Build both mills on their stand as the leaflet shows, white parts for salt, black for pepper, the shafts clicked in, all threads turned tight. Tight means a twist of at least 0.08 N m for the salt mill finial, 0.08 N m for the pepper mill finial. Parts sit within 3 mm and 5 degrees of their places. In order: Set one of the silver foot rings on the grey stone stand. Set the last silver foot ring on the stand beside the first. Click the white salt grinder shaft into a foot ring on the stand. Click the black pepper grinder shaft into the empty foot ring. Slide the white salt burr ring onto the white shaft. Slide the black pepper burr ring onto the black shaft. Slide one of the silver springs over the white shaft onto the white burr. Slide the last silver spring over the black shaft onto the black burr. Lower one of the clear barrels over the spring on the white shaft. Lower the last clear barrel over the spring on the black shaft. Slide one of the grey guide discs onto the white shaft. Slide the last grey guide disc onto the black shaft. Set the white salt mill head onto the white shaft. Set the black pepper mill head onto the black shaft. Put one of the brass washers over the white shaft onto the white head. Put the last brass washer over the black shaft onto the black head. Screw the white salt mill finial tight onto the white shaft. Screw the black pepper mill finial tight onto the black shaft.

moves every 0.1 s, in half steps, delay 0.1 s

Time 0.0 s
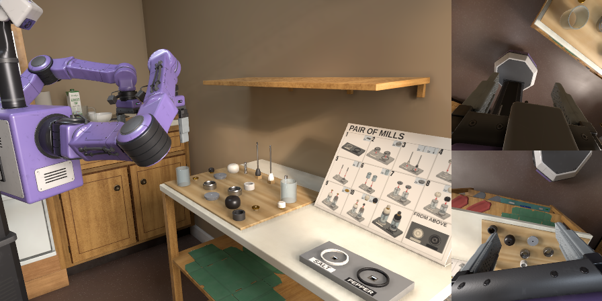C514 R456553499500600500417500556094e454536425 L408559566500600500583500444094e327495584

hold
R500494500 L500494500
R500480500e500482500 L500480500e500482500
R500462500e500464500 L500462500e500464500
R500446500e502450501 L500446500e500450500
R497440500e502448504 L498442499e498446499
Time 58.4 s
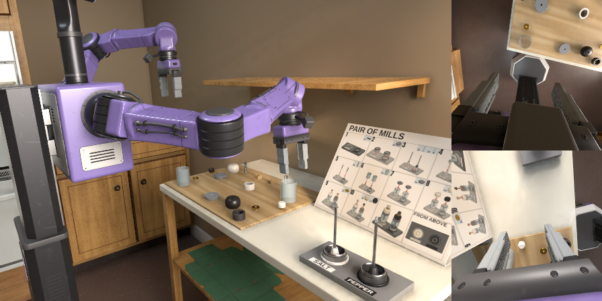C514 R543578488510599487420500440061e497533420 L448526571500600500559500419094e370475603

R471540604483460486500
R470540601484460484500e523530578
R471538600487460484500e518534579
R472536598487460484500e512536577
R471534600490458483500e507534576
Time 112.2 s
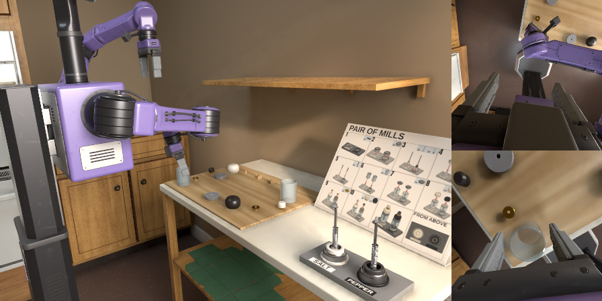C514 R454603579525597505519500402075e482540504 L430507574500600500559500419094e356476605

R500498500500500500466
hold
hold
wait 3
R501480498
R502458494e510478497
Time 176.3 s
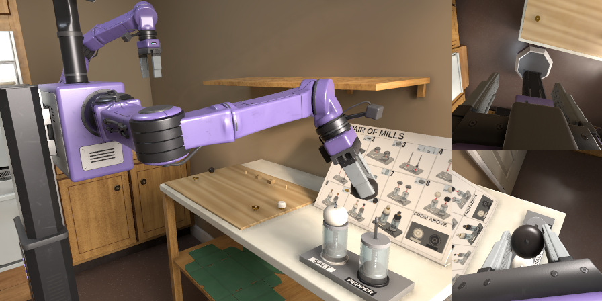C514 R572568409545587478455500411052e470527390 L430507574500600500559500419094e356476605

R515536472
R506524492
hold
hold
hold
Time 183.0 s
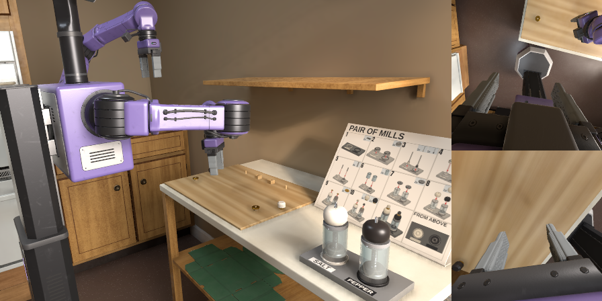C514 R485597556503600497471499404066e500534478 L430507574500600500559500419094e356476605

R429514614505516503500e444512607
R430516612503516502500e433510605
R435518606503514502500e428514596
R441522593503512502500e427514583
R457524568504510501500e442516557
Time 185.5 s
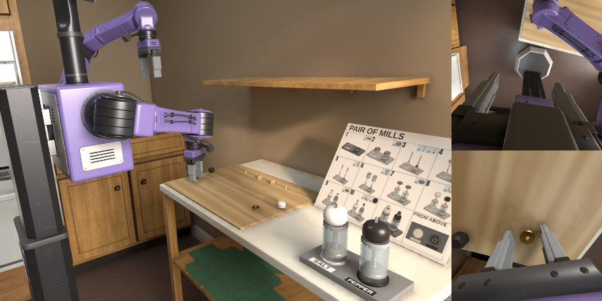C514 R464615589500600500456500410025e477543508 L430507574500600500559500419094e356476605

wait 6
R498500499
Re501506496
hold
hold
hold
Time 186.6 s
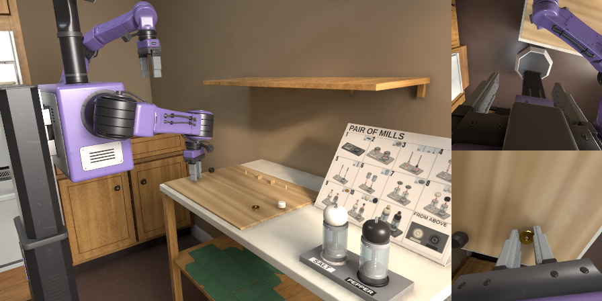C514 R464615589500600500456500410025e477544507 L430507574500600500559500419094e356476605

R501478498
R503456495
R513432475502498501500e542468471
R526426450502494504500e563466449
R541430421503488507500e580470422
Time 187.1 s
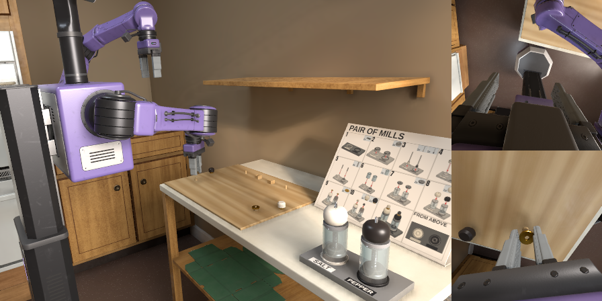C514 R466605585500600501457501410025e483538503 L430507574500600500559500419094e356476605

R552442402501486508500e581478403
R556456390501484508500e576484389
R558464387500482510500e563492386
R559472385500482510500e553494380
R559476385500482510500e541496380
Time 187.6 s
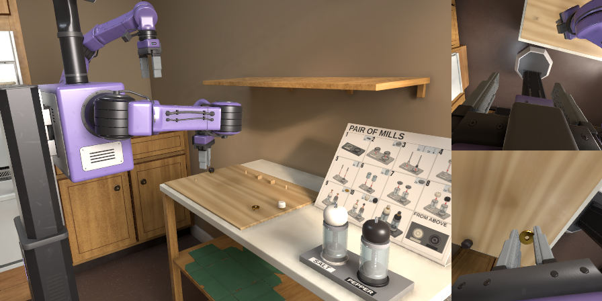C514 R478594561493600503469501405025e500535477 L430507574500600500559500419094e356476605

R562480385500482507500e530496377
R562482385500482507500e520496382
R562484385500482507500e510498382
R563484386500482507500e501494384
R566484385498484506500e494490388
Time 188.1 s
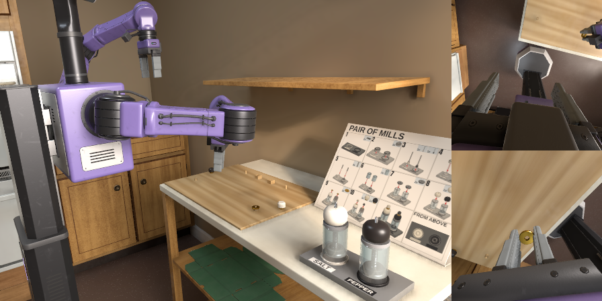C514 R492590535487599503483501401025e504534449 L430507574500600500559500419094e356476605

R566484385498486506500e486490395
R568482386498490503500e479490397
R570482388499492502500e473490403
R571480389e470484410
R571480389498498499500e465486414
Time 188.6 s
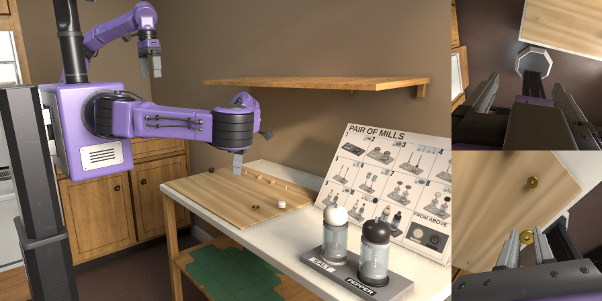C514 R508585509484599502491501400025e500531426 L430507574500600500559500419094e356476605

R571478389498502496500
R571476389496506495500
R573476390497510493500
R571476389497512493500
R571476389497514493500
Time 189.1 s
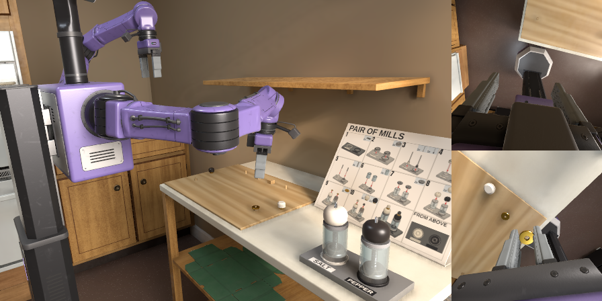C514 R524580484488599502486500401025e491528409 L430507574500600500559500419094e356476605

R571478389497516493500
R570480390499516492500
R568482389499518492500
R568482386497518493500
R568484386497520493500
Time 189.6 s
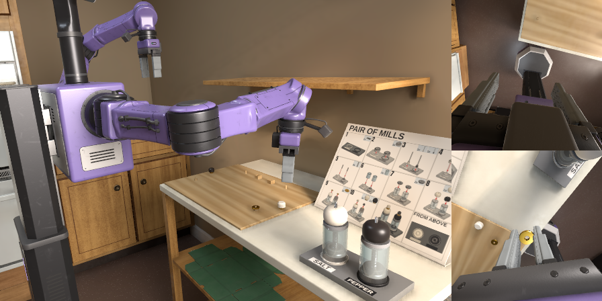C514 R540575458494600502472500404025e482526400 L430507574500600500559500419094e356476605

R567488388497520493500
R567492388496520492500
R562498395496518492500
R555506404497516493500
R542514430498512496500
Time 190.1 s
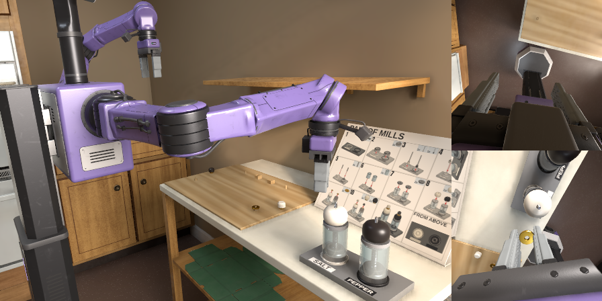C514 R555574433499600501458500409025e480526397 L430507574500600500559500419094e356476605

R527518455
R514514480497502498500
R505506493
hold
hold
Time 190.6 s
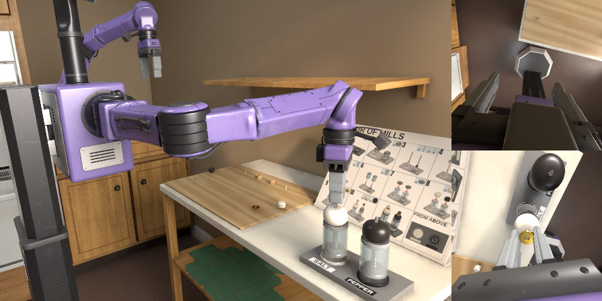C514 R559577427500600499456500410025e480526398 L430507574500600500559500419094e356476605

hold
R502506501
R502512501
R502518501
R500518500
R500514500
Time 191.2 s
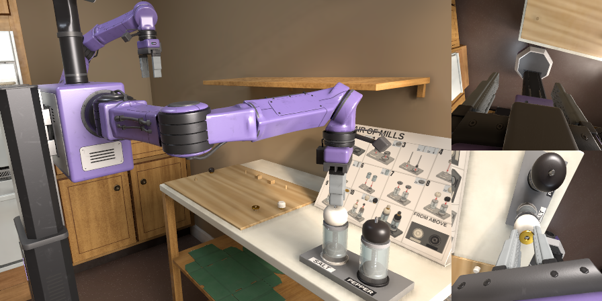C514 R559579427500600499456499410025e480526398 L430507574500600500559500419094e356476605

hold
hold
hold
R500504500
R500508500
hold
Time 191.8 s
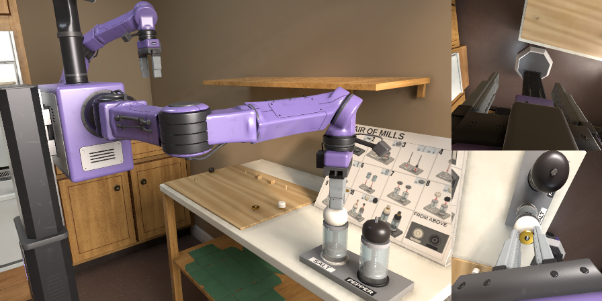C514 R559581427500600499456500410025e480526398 L430507574500600500559500419094e356476605

hold
hold
R502500501500500500513
hold
hold
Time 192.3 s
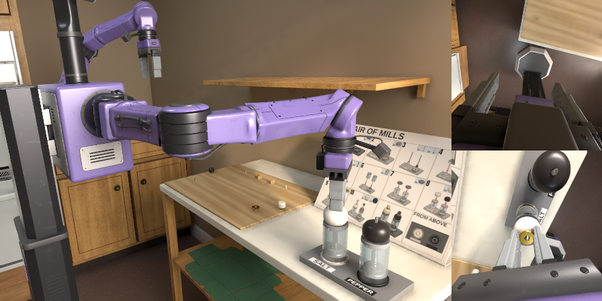C514 R559581427500600500456500410038e480526398 L430507574500600500559500419094e356476605

hold
hold
hold
R495482504500502500508
R488464511500504500500
R467462533500508497500
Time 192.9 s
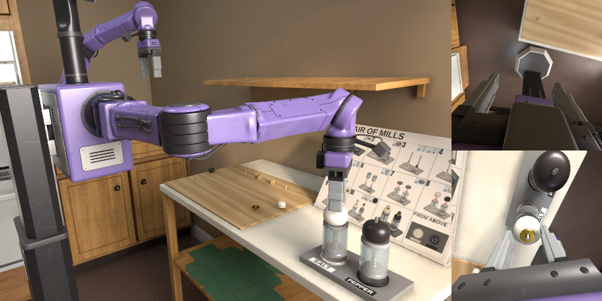C514 R558579428500600500455500411046e480526398 L431507574500600500559500419094e356476605

R445474561500512497500
R430494585500512497500
R426508597498510499500
R431522605
R436530609
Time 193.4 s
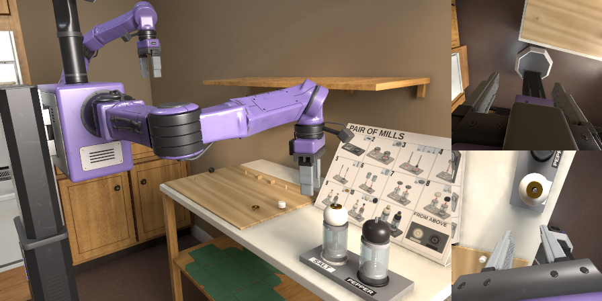C514 R544577446503600498448500414046e477526395 L430507574500600500559500419094e356476605

R440534609500498503500
R443538612
R448540612503496502500
R450542612503494502500
R453544611502492501500
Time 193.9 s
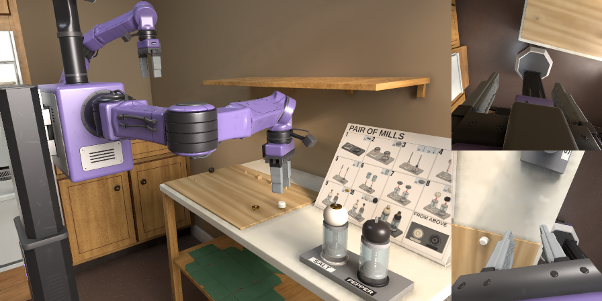C514 R530587474501600499451500413046e485527402 L430507574500600500559500419094e356476605

R456546611502492501500e549514562
R459548613502494501500e551520570
R462552610502494501500
R465552602502494501500
R469552589
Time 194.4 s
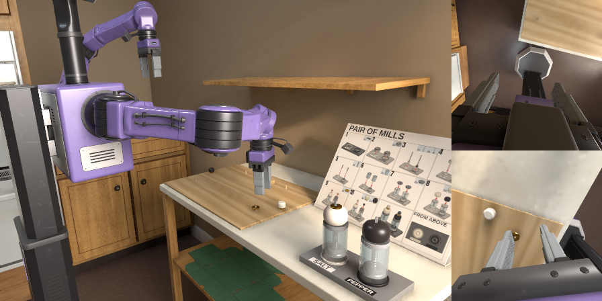C514 R522597497501600499455499411046e496530418 L430507574500600500559500419094e356476605

R479544564502498501500
R488536538
R496522517
hold
hold
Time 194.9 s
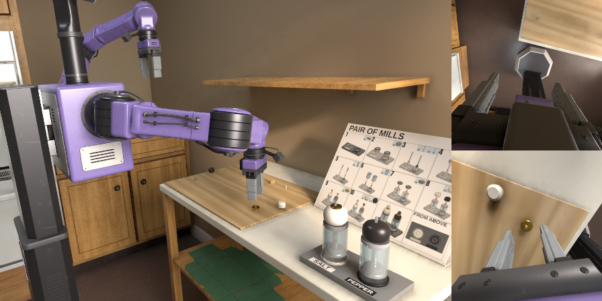C514 R519604506500600499456499410046e500533426 L430507574500600500559500419094e356476605

hold
R500512500
R500526500
R501540498
R501546498e500522507
R501542498
